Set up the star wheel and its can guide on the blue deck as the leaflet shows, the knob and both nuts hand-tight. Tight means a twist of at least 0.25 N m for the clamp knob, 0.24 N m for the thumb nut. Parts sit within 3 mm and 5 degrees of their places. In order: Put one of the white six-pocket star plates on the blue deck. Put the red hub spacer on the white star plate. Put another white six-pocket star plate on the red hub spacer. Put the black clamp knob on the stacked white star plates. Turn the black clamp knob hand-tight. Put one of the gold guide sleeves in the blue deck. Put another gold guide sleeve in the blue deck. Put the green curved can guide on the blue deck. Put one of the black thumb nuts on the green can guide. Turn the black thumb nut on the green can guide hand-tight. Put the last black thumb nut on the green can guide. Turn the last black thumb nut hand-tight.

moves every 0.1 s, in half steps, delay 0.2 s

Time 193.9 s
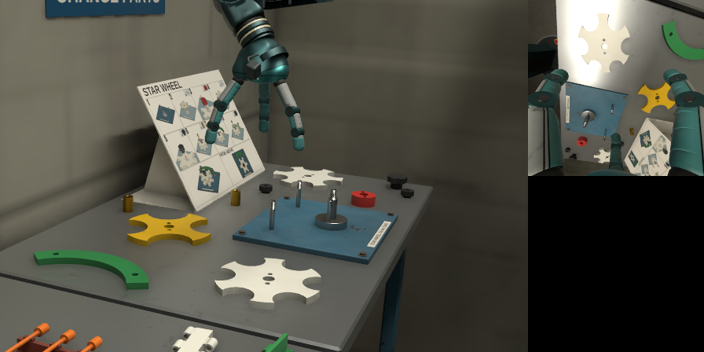C515 R500559540500600500420500560148t500416653i573542653m427542653e549481554

hold
R495500493500508500500t500505500i496498500m504498500
R488500481500520500500
R486500480500528500500t500504500i496498500m504498500e506556497
R490500490500528500500t500503500i496498500m504498500e515574502
R495502497500528500500t500503500
R499502502500528500500t500503500
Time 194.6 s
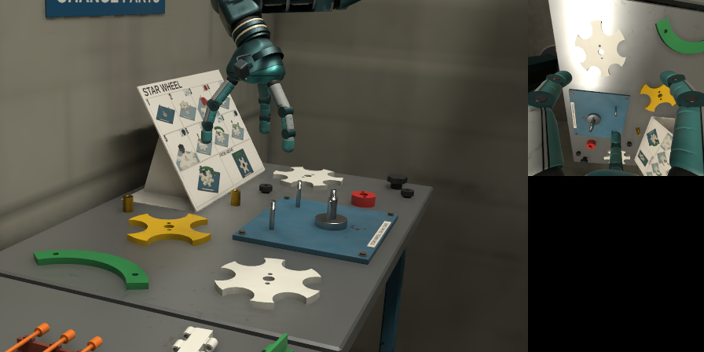C515 R498559537500600500430500571141t500421653i568539653m432539653e550487553

R499500502500528500500t500508502i488493502m512493502
R502500501500528500500t500500499i500500499m500500499
R503500499499528502500t500506501i491495501m509495501
R503500499499526502500t500497499i505503499m495503499
R502500501500524500500
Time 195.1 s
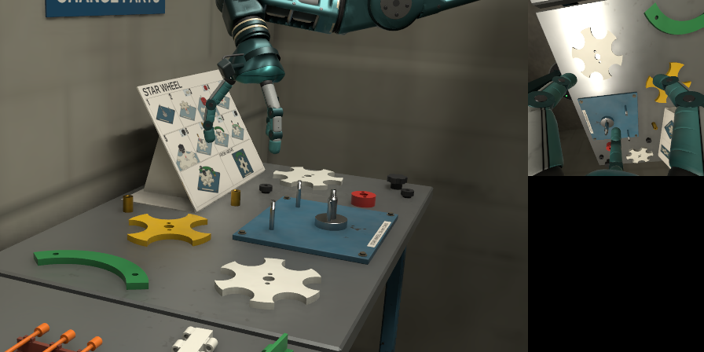C515 R498559537500600500450500586126t500427653i561535653m439535653e554502555

R500502500500520500500
R501506498500520500500
R502506497500524500500
R503510495500528500500
R501514494499532502500
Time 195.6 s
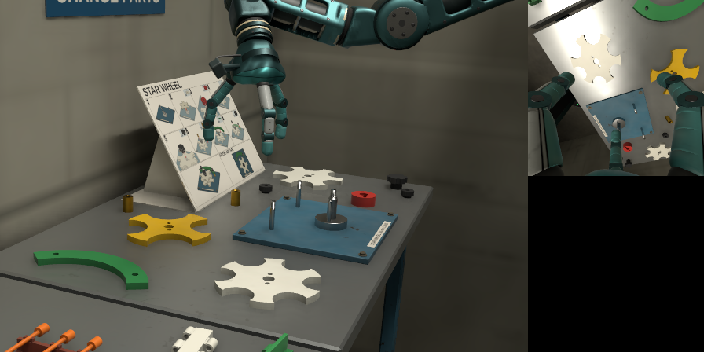C515 R498559537500600500467500594133t500425653i564537653m436537653e558510556

R504520493500536500500
R505524491500538500500
R507528488500538500500
R506532485500536500500
R508542482500536500500
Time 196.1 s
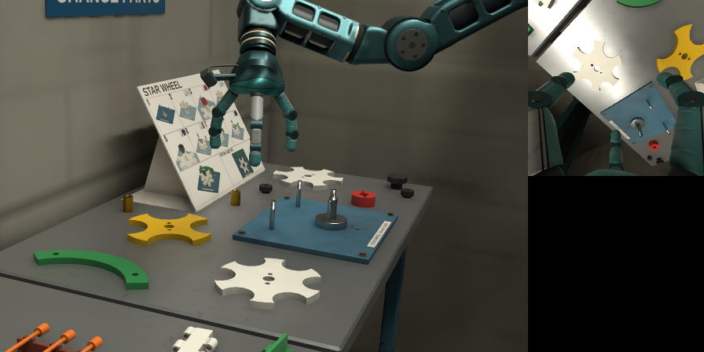C515 R499564535500600500499500600133t500425653i565537653m435537653e563518556

R510554478499536502500
R515570474499534502500
R518584469502530501500
R522596464502526501500
R523600463499522502500
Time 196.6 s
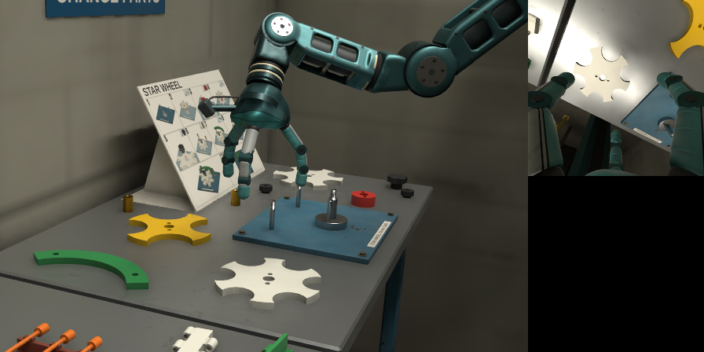C515 R502578530500600500531500595133t500425653i565537653m435537653e571529553

R521594466499522502500
R517580473500526500500
R514562483500528500500
R511542488499524502500
R506524494499516502500
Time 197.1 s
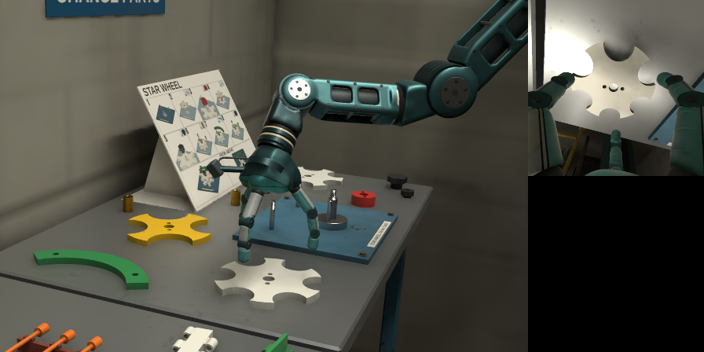C515 R507601521501600500551499586133t500425653i565537653m435537653e580536549

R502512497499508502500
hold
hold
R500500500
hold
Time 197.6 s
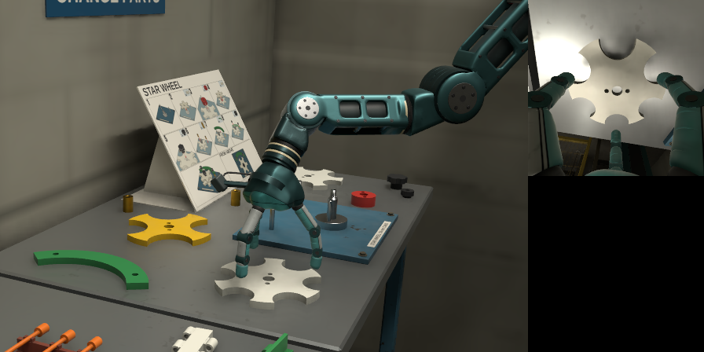C515 R508606520500600500560500580133t500425653i565537653m435537653e583539548

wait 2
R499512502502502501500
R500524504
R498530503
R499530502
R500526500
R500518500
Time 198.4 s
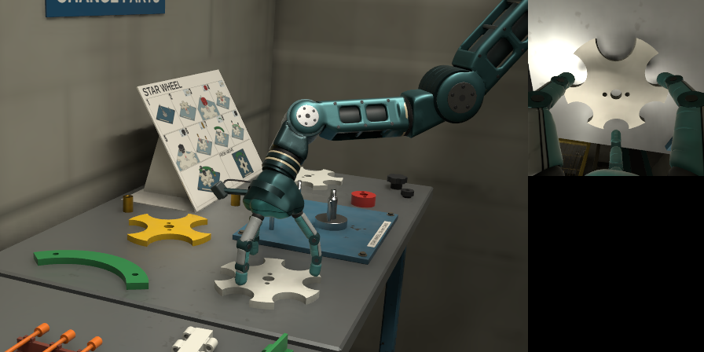C515 R508610521500600500561500580133t500425653i565537653m435537653e582538547

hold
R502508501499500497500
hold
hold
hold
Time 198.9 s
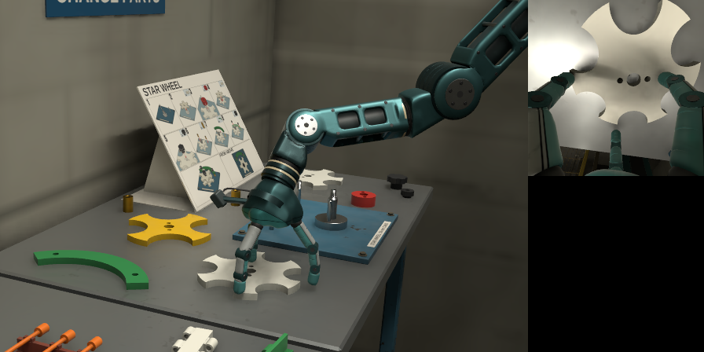C515 R508613521499600501561500580134t500425653i566538652m435537653e581537547

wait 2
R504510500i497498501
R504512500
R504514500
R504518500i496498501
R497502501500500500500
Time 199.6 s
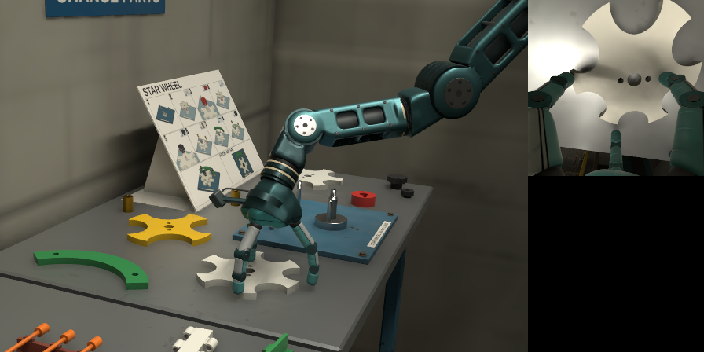C515 R507614521499600501561500579135t500425652i567539652m435537653e580536547

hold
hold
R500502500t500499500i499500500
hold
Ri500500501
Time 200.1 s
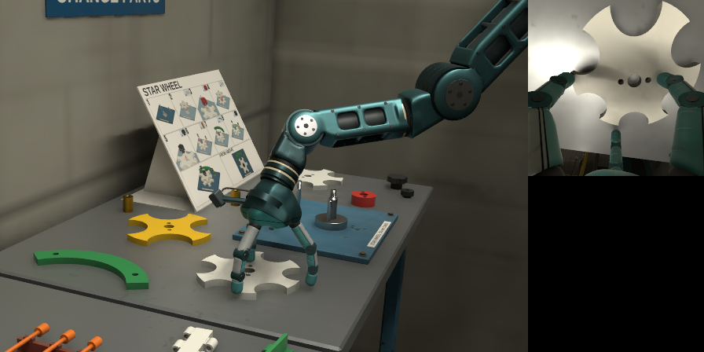C515 R507614521498600501561500579133t500425653i564537653m435537653e581537547

R500500500i500500501
R500488500i501500500
R498480503
R492478509499498497500
R486484517499496497500t500501500
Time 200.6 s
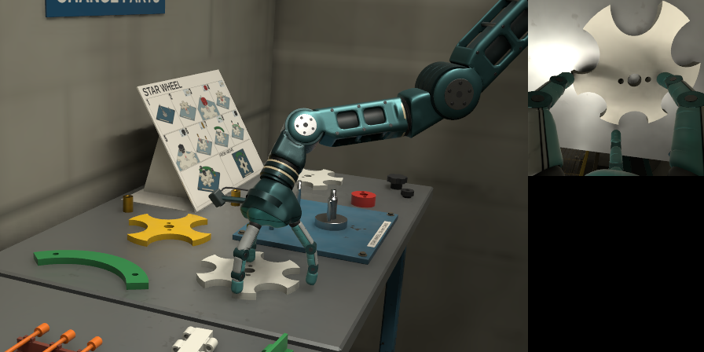C515 R507613521498600501561500579134t500424653i565537653m435537653e581537547

R471486532498494496500
R466492540498492496500
R471496532
R485502514500496500500
R494502506500498500500
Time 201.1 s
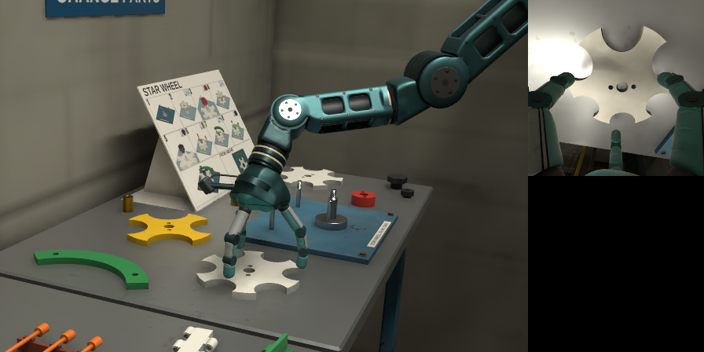C515 R502609526501600500557500582133t500425653i565538653m435537653e574531550

R499502502
hold
hold
hold
hold
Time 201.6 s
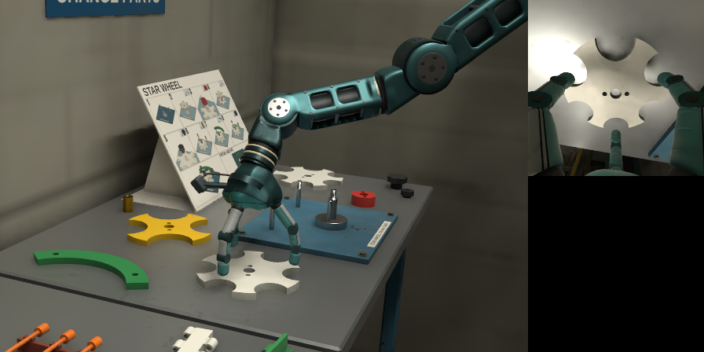C515 R500609529501600500556500583133t500425653i565538653m435537653e570527551

hold
R500508500
R498518499501498503500
R497522498
R500520500e453436494
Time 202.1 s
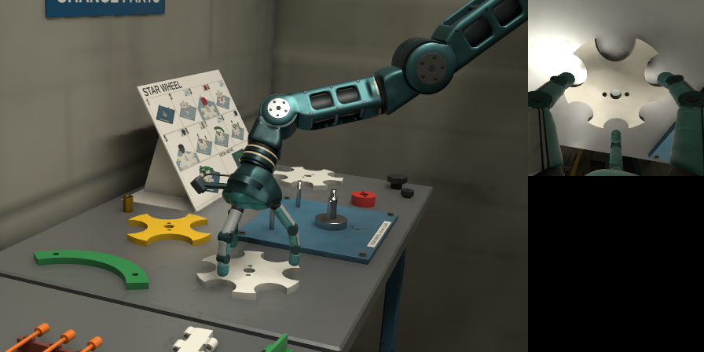C515 R500610529501600500556500583133t500425653i565538653m435537653e570527550

R501510503500502500500e461444496
hold
hold
R502500501
hold
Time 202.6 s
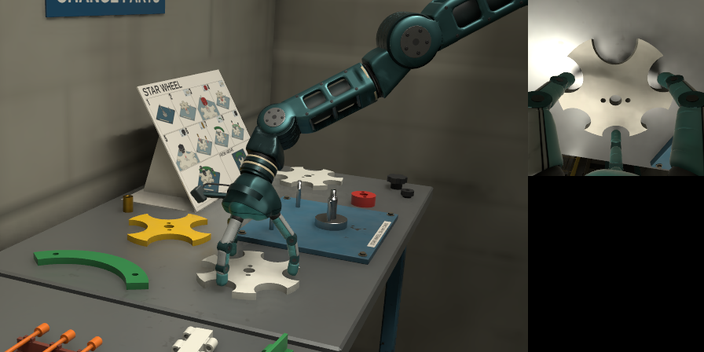C515 R499614529500600500556500583133t500425653i565538653m435537653e562516550

hold
hold
Re489486499
Re483478497
hold
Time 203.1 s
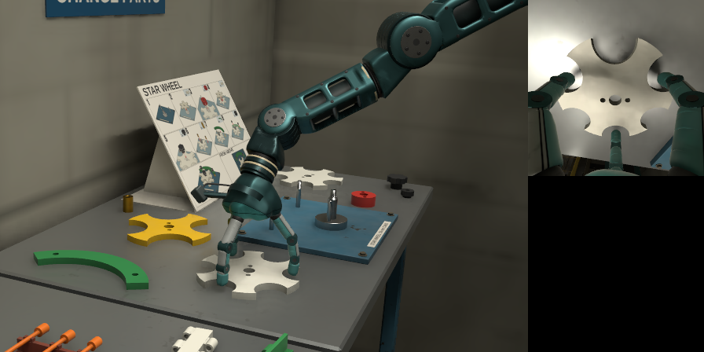C515 R500614529500600500556500583133t500425653i565538653m435537653e562517550

R500500500e492494498
Re493498501
hold
hold
R500500500
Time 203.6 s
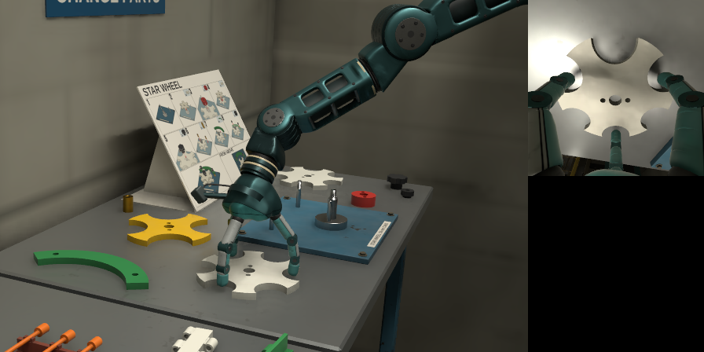C515 R500614529500600500556500583133t500425653i565538653m435537653e560513549

hold
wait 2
R498500499
R495498497498498499500
R494498494
R497498498e521534503
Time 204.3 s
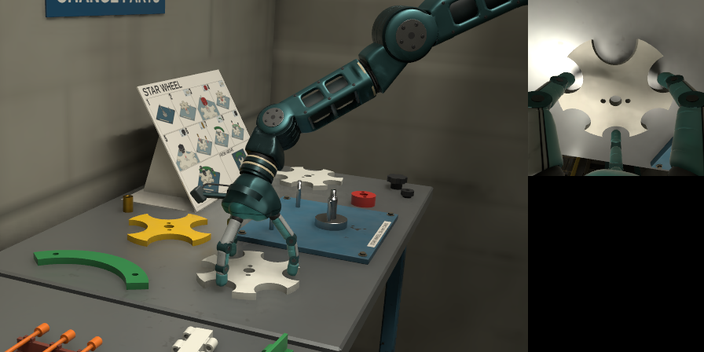C515 R499614529500600500556500583133t500425653i565538653m435537653e560514549

R498494499499500502500e529540502
R503494502e534544505
R505492503502502501500e529538502
R505494503e521528503
R503496502e513518501
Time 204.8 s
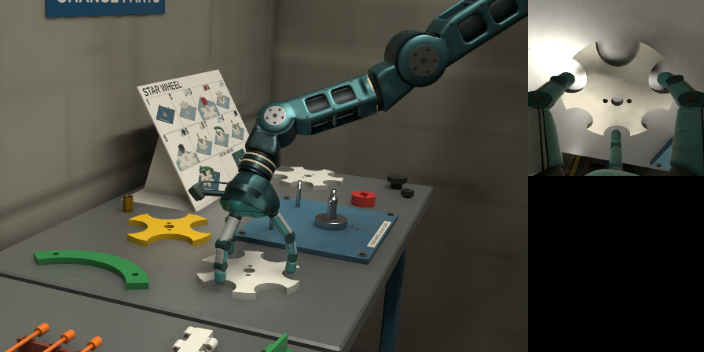C515 R499613528500600499555501583133t500425653i565538653m435537653e566524550

Re504508500
hold
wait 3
R500502500
R500504500e500506500
R500506500e500510500
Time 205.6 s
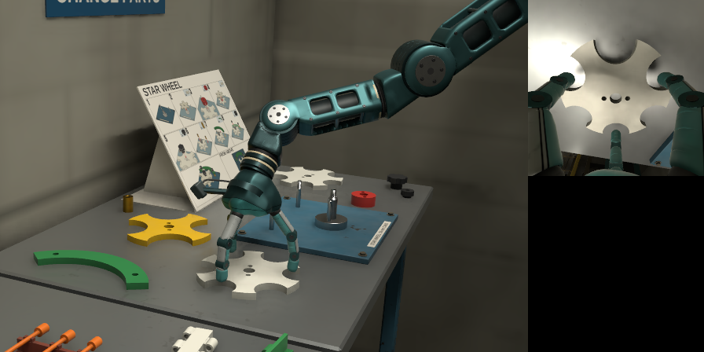C515 R499612529500600500556500583133t500425653i565538653m435537653e570528550

R502508501e500512500
R500508500e500508500
R500508500e498510499
R500510500e498510499
R500510500e500510500
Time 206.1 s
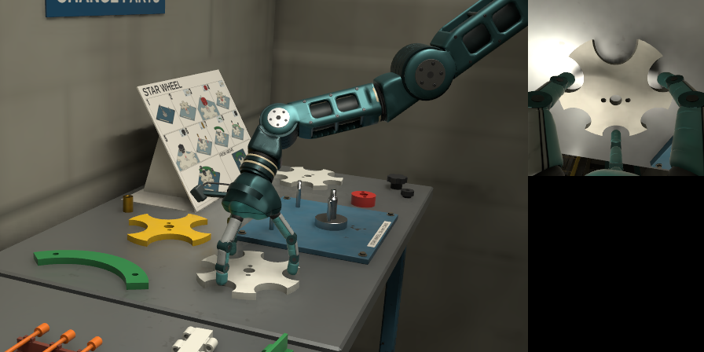C515 R499614529500600500556500583133t500425653i565538653m435537653e570530550

R500510500e500510500
R500508500e500510500
R500508500e500508500
R502508501e500510500
R500500500e500500500
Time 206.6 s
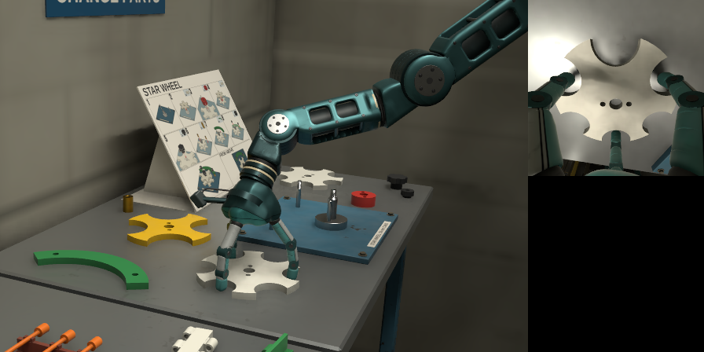C515 R499616529500600500556500583134t500425653i565538653m435537653e570532550

hold
hold
hold
hold
R502500501
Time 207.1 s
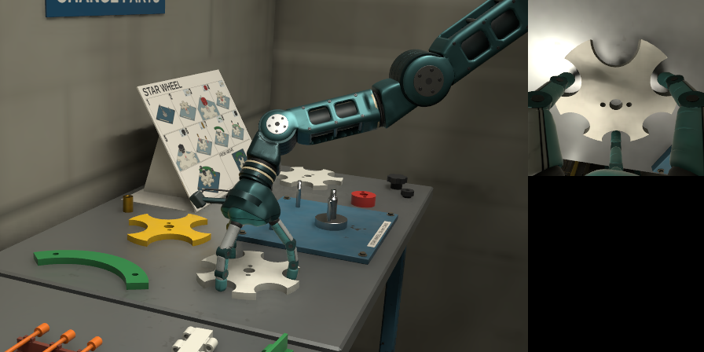C515 R499616528500600500556500583134t500425653i565538653m435538653e569532550

R503498502t500503500i498499500m502499500
Rt500505500i496498500m504498500
R502500501i496498500
Rt500503500i496498500m504498500
Ri496498500m504498500
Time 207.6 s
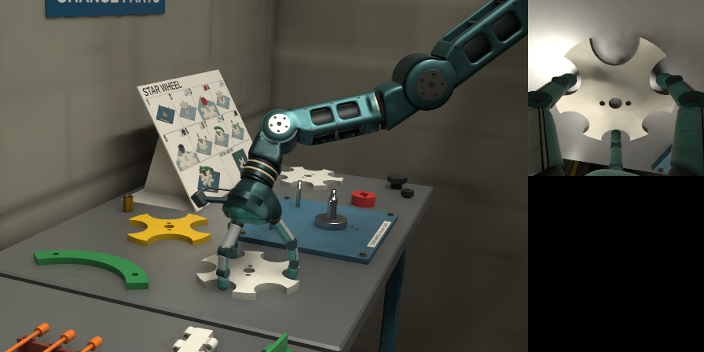C515 R500616529500600500556500583127t500429653i563536653m438536653e571534551

Rt500502500i496498500m504498500
Rt500502500i496498500m504498500
Rt500503500i496498500m504498500
Rt500503500i496497500m504498500
Rt500503500i496497500m504498500
Rt500503500i499500500m500500501
Rt500506501i490494501m510494501
Rt500521500i472484498m529483498
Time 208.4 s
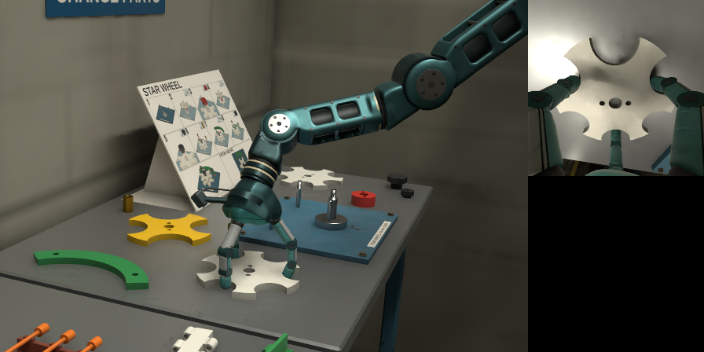C515 R500616529500600500556500583113t500435652i555532652m443533652e571534551

Rt500535496i455474489m546473489
Rt500538494i452472486m549472486
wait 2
Ri451472486
hold
R500498500
R500486500
R501474503
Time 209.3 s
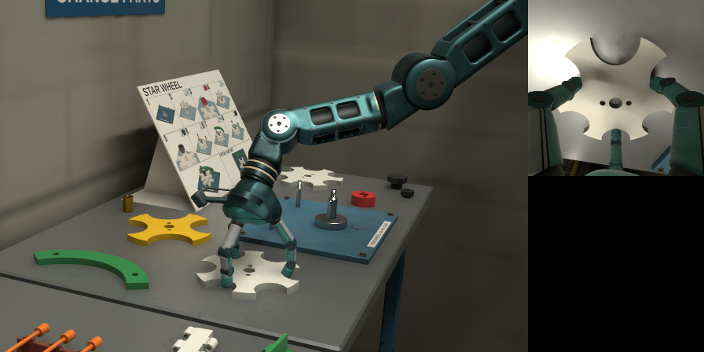C515 R500616529500600500556500583108t500437653i554531653m446531653e571534551

R505466507
R512464516500502500500
R524454539500506500500
R541444562500510500500
R553446581500510500500
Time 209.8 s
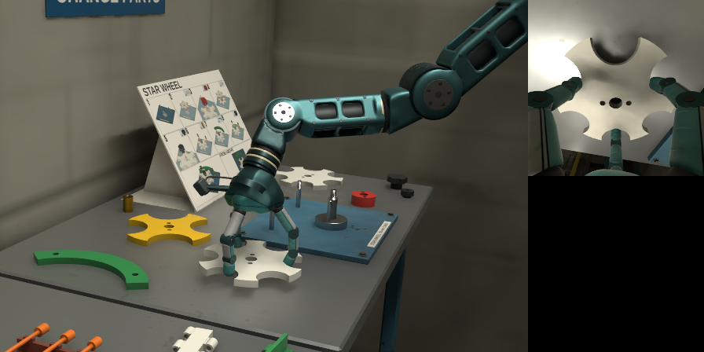C515 R501610530499600500556500583108t500437653i554531653m446531653e575539552

R556452587501510498500
R559458591501512498500
R559462591501512498500
R559468591499512497500
R558470593499512497500i451473486m549473487
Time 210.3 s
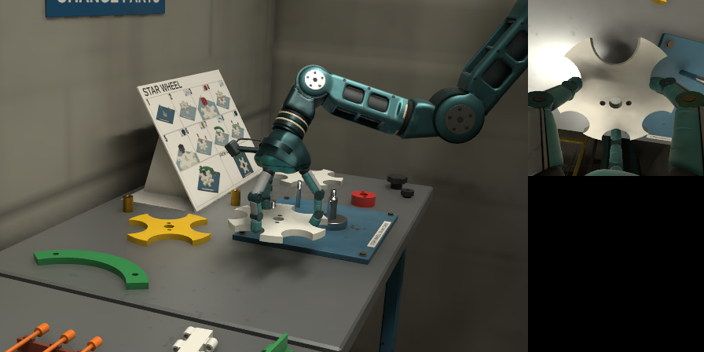C515 R513597550499600500564501577108t500437653i554531653m446531653e590550560

R560474594501512498500i451473486m549473487
R561476595501512498500i451473486m549473487
R561482595501512498500i451473486m549473487
R558486593500512500500i451473486m549473487
R552496582500510500500i451473486m549474487
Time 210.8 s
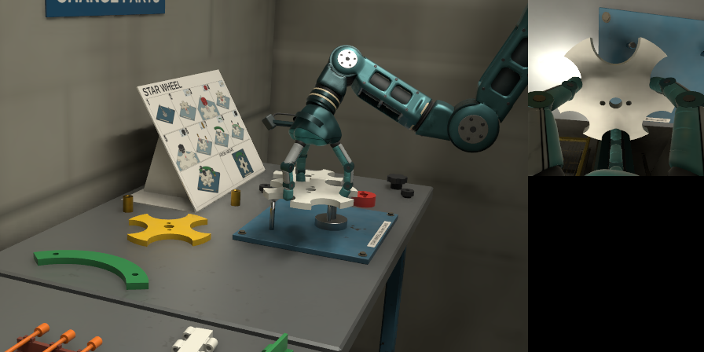C515 R529590574499600500572501570108t500437653i554531653m446531653e601555568

R542504568501508498500i451473486m549474487
R526508543501506498500i451473486m549474487
R511510520i451473486m549474487
R503510506i451473486m549474487
R500508500i451473486m549474487
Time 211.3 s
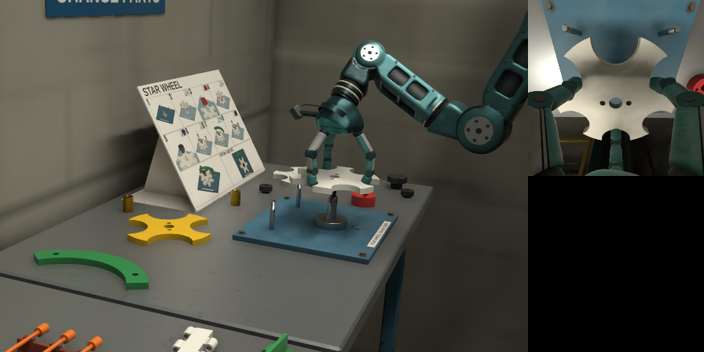C515 R541589592499600500577501563108t500437653i554531653m446531653e608557573

Ri451473486m549474487
Ri451473486m549474487
Ri451473486m549474487
Ri451473486m549474487
R500498500i451474486m549474487
Ri451474486m549474487
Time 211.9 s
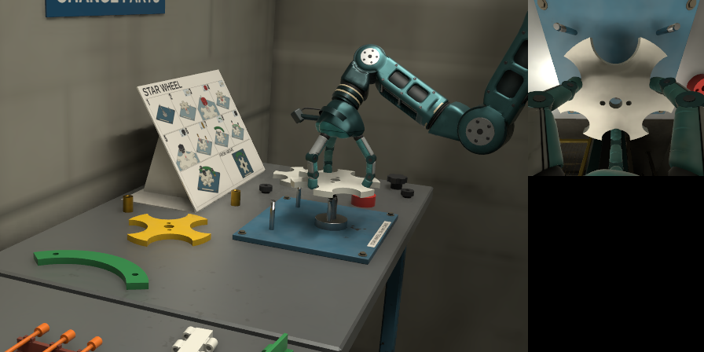C515 R541591593500600500577500563108t500437653i554531653m446531653e608557573

Ri451474486m549474487
Ri451474486m549474487
Ri451474486m550475487
R499504502i451474486m550475487
R499508502501502498500i451474486m550475487
R499510502i451474486m550475487
R500510500500500500500i450474486m550475487
R500510500i450474486m550475487
R500508500i450474486m550475487
